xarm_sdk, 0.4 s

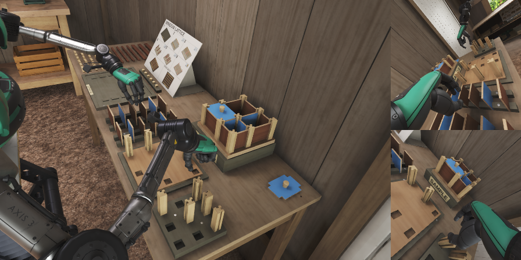R 501 -159 137, 2 1 -100, 95 31 2, 19, tips 15 23 124, 15 71 126, 7 43 74, -10 40 66, -21 39 60. L 447 244 139, 16 -31 -94, -46 82 -35, 18, tips 15 -30 124, 24 -63 125, 6 -64 125, -10 -40 66, -21 -39 60. Base. Camera 190 -638 703, 42 67 -61, 87 -48 6
right.set_servo_cartesian([500.6, -159.2, 136.9, 179.0, -0.2, 107.9])
right.set_gripper_position(168)
right.move_thumb(14.7, 23.0, 124.1)
right.move_index(14.9, 70.8, 125.5)
right.move_middle(6.6, 43.3, 73.7)
right.move_ring(-9.6, 40.1, 65.7)
right.move_little(-21.4, 39.2, 59.6)
left.set_servo_cartesian([446.6, 244.2, 138.8, -159.6, -0.5, -150.9])
left.set_gripper_position(161)
left.move_thumb(15.3, -30.2, 124.4)
left.move_index(23.8, -63.3, 125.3)
left.move_middle(5.8, -63.5, 125.5)
left.move_ring(-10.2, -39.9, 66.0)
left.move_little(-21.3, -39.0, 59.7)
base.move(0.0, 0.0, 0.0)

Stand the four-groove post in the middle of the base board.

right.set_servo_cartesian([490.9, -189.0, 135.6, 179.5, 0.5, 93.1])
right.set_gripper_position(171)
right.move_thumb(14.7, 22.9, 124.1)
right.move_index(14.7, 71.3, 125.9)
right.move_middle(6.6, 43.4, 73.9)
right.move_ring(-9.7, 40.1, 65.6)
right.move_little(-21.2, 39.3, 59.2)
left.set_gripper_position(165)
left.move_thumb(15.2, -30.4, 124.4)
left.move_index(23.8, -64.1, 125.5)
left.move_ring(-10.3, -40.0, 65.8)
left.move_little(-21.8, -38.6, 60.5)
base.move(-0.1, 0.0, 0.0)
